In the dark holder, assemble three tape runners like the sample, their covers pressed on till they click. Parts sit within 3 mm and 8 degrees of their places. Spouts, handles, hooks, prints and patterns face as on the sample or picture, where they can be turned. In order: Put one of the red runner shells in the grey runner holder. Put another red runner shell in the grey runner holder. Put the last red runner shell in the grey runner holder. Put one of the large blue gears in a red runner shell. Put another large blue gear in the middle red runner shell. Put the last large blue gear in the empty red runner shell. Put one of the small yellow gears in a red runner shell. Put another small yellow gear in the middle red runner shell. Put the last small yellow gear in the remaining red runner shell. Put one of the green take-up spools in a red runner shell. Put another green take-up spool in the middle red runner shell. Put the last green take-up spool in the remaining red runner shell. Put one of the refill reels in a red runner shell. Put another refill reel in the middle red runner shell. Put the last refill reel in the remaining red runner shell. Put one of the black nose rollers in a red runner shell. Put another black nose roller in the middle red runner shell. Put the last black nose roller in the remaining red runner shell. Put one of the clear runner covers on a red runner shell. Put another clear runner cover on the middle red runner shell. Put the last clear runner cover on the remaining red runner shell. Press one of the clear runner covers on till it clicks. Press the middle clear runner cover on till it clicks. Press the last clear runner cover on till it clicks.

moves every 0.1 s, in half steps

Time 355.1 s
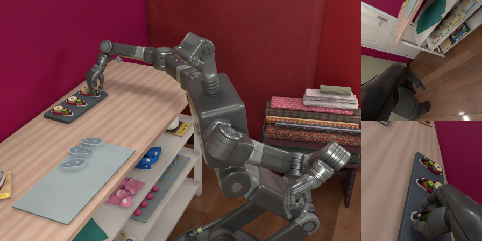C531 R393772779500600500432500426008t516530625i516562626m507545566r490541559l478541554e477725771 L589757537496591459600500491012t515473624i516435626m507456574r490460566l479461559e605761606

Rm500500502r500500502l500500502
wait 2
Rl500499500
hold
R500494497
R500484497
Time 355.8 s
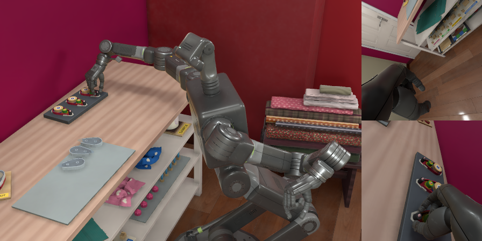C531 R393771779500600500432500426010t515529625i515564626m507544568r490541561l478540555e477725771 L589757537496591459600500491012t515473624i516435626m507456574r490460566l479461559e605761606

R500472497t500496500i500504500m500500502r500500502l501500502
R498462493500504500500t500491500i500509500
R498462482501512501500t500486500i500514500m500500502
R498468463501524501500t500484499i500517499m500500502r500500502l500500502
R501478439503534503500t500488499m500499504
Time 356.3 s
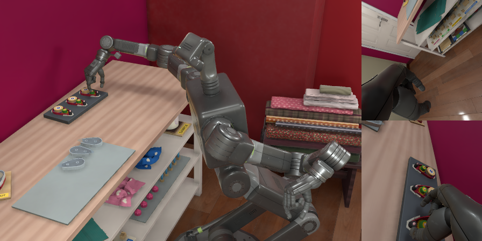C531 R393764775500600501424500435035t515513624i515582625m507544571r490541564l479540558e481723773 L589757537496591459600500491012t515473624i516435626m507456574r490460566l479461559e605761606

R501488415503538503500
R500496398503540503500t500497500i500502500r500499501l500499501
R498500391501540501500
R499500387501542501500
R500500390504540501500
